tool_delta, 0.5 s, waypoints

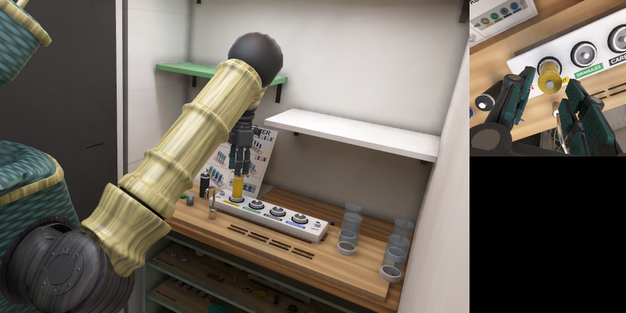R 58 477 1263, 1 100 1, 36 1 -93, 44. Base. Camera 1479, 3 33 94, 100 -9 0

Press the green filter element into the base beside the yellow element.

R427430476501503482508 B500500500
